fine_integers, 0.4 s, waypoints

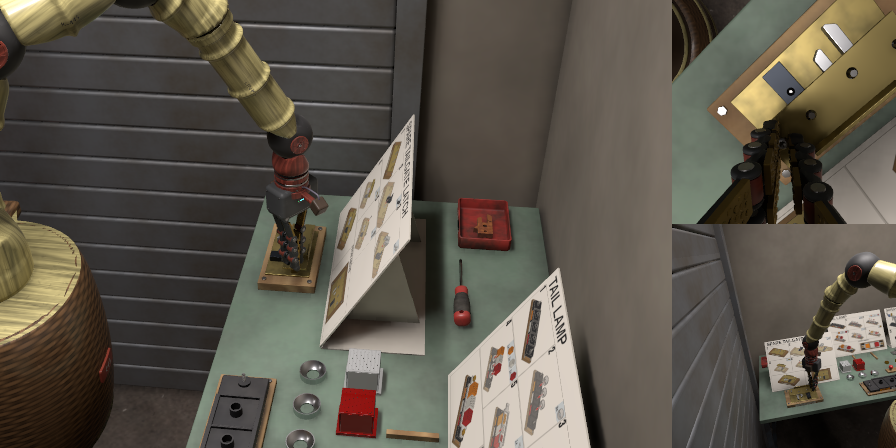R 505 289 61, 0 0 -100, 69 72 0, 7. Base. Camera 647 -972 1078, -4 80 -59, 100 5 0
50545,28885,6084,-11713,-29137,28,661,0,0,0

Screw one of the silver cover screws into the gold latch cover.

50560,28834,6103,-23206,-21181,-16,0,1,-6,-1
